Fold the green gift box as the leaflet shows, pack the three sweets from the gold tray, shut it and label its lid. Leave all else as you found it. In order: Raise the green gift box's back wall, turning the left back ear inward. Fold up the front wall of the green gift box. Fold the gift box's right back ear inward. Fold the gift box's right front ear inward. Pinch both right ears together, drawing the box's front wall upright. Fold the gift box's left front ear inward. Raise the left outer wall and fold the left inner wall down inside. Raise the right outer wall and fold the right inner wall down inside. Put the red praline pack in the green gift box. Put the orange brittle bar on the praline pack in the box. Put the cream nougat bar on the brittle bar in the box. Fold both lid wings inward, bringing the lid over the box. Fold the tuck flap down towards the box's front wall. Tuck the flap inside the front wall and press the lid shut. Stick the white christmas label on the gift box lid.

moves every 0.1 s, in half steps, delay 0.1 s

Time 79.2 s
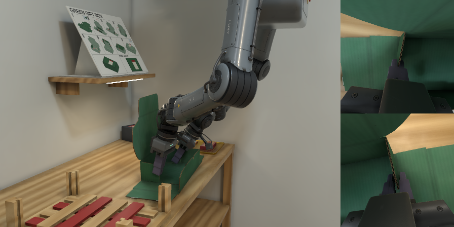C509 R505610607452586514528500596008e594513642 L489603547478597512542498591002e538519463

R503504501
hold
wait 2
R497502502500506500500 L488502503500504500500
R492502503500510500500 L473502506500508500500
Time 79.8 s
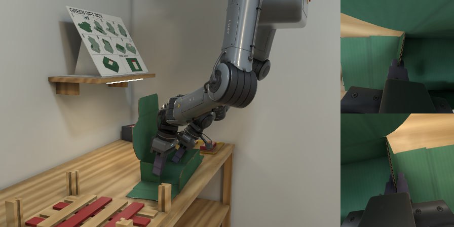C509 R505610607451586514528500596006e594513643 L489603547477597512542498591002e538519463

R487500501502510499500 L467500507500508500500
R487500501502508499500 L467500507500508500500
R487500501500510500500e486502493 L467500507500510500500
R487500501500510500500 L468500506500508500500
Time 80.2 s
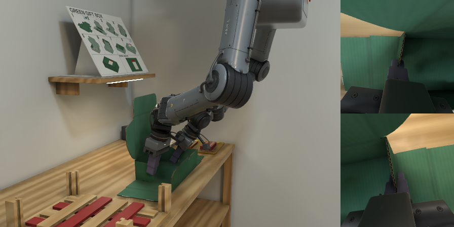C509 R503610608453586517534500594006e592514640 L483603548478597514548499588002e536520466

L481500503500504500500
hold
hold
hold
